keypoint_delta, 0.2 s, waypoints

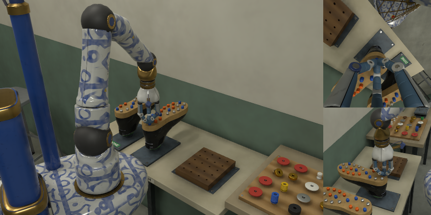R -67 682 1182, 0 100 0, -89 0 45, 0, tips 0 -7 147, 7 3 147, -6 3 147. Base. Camera 862, -1 47 88, 100 2 0

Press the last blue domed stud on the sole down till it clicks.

R501518501500500498500500498t500507497i490494496m510494495 B500500500
